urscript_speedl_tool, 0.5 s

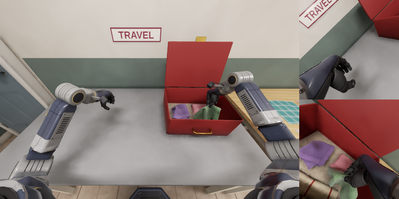R 384 456 456, 0 98 -21, 0 21 98, 2, tips 13 33 125, 21 49 125, 3 51 127, -13 48 122, -28 49 109. L -233 417 412, 4 99 13, -25 13 -96, 30, tips 15 -24 124, 21 -69 125, 4 -70 125, -12 -70 121, -27 -72 109. Base. Head 0 42. Camera 1404, 0 67 74, 100 0 0

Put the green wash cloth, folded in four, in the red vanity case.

speedl(in_tool([-0.016, 0.080, 0.018, -0.04, 0.01, 0.00]), a=5) # right
rq_move(255) # right
set_thumb([0.000, 0.000, 0.000]) # right
set_index([0.000, 0.000, 0.000]) # right
set_middle([0.000, 0.000, 0.000]) # right
set_ring([0.000, 0.000, 0.000]) # right
set_little([0.000, 0.000, 0.000]) # right
speedl(in_tool([0.000, 0.000, 0.000, 0.00, 0.00, 0.00]), a=5) # left
rq_move(175) # left
set_thumb([0.000, 0.000, 0.000]) # left
set_index([0.000, 0.000, 0.000]) # left
set_middle([0.000, 0.000, 0.000]) # left
set_ring([0.000, 0.000, 0.000]) # left
set_little([0.000, 0.000, 0.000]) # left
set_base([0.000, 0.000, 0.000])
set_head([0.00, 0.00])
